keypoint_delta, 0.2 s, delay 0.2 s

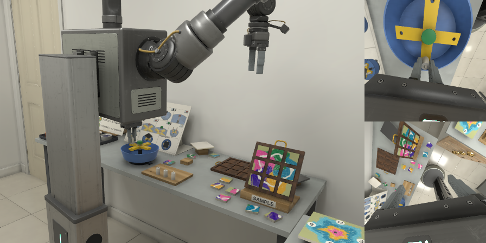R 254 77 1070, 0 100 0, 1 0 -100, 110. L -261 507 1591, 2 100 -2, -70 0 -71, 18. Base. Camera 1415, 0 24 97, 100 -2 0

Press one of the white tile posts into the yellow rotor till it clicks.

R500500499 L502495498509501515484501490 B500500500
